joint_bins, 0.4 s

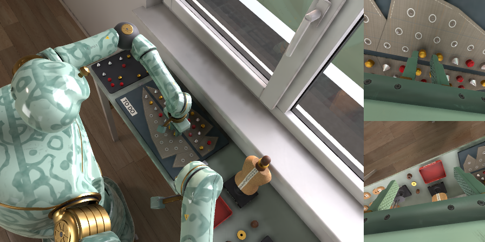R joints 147 71 -103 130 -106 130 -166, 342 -298 1094, 0 0 -100, 0 100 0, 110. L joints 103 16 -110 95 114 -84 114, 479 43 830, 0 1 -100, -18 98 1, 25. Torso joints 257. Base. Camera 202 -416 1847, 27 42 -87, 90 -44 7

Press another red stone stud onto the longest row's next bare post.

128 128 128 128 128 128 128 255 139 170 125 163 127 125 121 57 128 128 128 128
